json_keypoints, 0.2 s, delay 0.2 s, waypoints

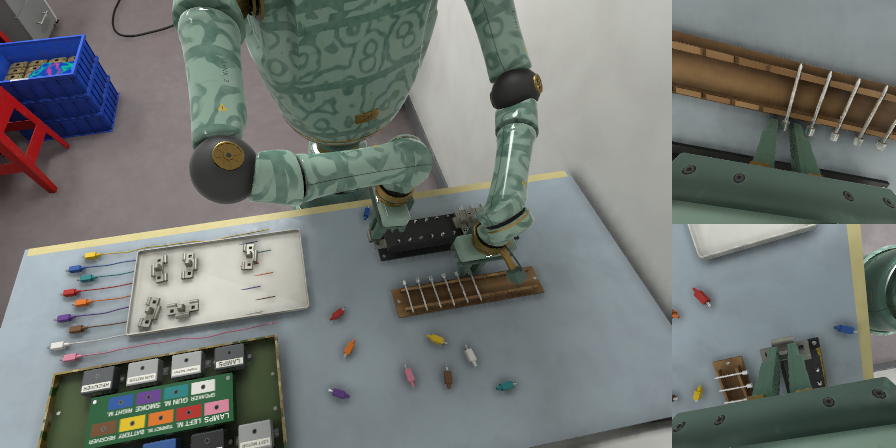R 367 -85 104, -3 -15 -99, -96 28 -2, 11. L 503 83 22, 0 0 -100, -27 -96 0, 17. Base. Camera 699 -335 769, -48 23 -84, 43 90 0
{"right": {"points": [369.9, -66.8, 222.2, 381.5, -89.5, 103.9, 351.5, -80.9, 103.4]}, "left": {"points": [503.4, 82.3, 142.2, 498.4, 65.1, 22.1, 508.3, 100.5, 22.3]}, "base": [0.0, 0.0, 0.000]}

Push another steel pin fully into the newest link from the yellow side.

{"right": {"points": [370.0, -66.4, 222.4, 376.3, -87.0, 103.9, 356.9, -81.4, 103.6]}, "left": {"points": [502.8, 83.3, 142.0, 498.3, 65.2, 22.1, 508.0, 100.7, 22.0]}, "base": [-0.2, -0.1, 0.001]}
